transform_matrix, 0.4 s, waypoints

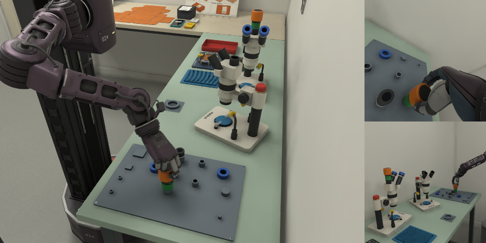R 476 -397 90, 0 0 -100, 88 -48 0, 37, tips 12 13 104, 20 62 105, 5 63 105, -9 36 47, -18 35 43. Base. Camera 673 -917 651, -23 78 -59, 96 29 0
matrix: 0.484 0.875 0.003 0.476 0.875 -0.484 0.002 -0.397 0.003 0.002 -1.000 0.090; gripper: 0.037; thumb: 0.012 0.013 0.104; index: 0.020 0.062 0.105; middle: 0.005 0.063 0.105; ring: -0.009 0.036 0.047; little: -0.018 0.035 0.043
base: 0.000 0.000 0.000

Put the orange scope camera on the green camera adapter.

matrix: 0.484 0.875 0.003 0.477 0.875 -0.484 0.001 -0.398 0.003 0.002 -1.000 0.088; gripper: 0.022; thumb: 0.013 0.031 0.101; index: 0.019 0.053 0.103; middle: 0.005 0.054 0.102
